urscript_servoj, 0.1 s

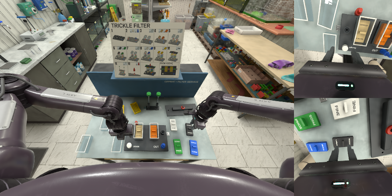R joints 89 64 -121 108 -59 -10 49, 391 -311 84, 0 0 -100, 99 -14 0, 28. L joints 89 39 -114 128 -71 -16 -1, 308 129 137, 0 0 -100, 3 -100 0, 55. Torso joints 876. Base. Head 0 52. Camera 130 0 729, 61 0 -79, 0 -100 0
servoj([1.5471, 1.1244, -2.1037, 1.8903, -1.0378, -0.1750, 0.8588]) # right
rq_move(191) # right
servoj([1.5527, 0.6794, -1.9840, 2.2403, -1.2410, -0.2760, -0.0196]) # left
rq_move(129) # left
set_torso([0.876])
set_base([0.000, 0.000, 0.0000])
set_head([-0.0002, 0.9093])

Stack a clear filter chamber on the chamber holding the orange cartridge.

servoj([1.5474, 1.1248, -2.1035, 1.8934, -1.0388, -0.1768, 0.8609]) # right
servoj([1.5373, 0.7551, -2.0181, 2.2613, -1.2138, -0.3188, -0.0918]) # left
rq_move(84) # left
set_base([0.000, 0.000, -0.0003])
set_head([-0.0022, 0.9092])
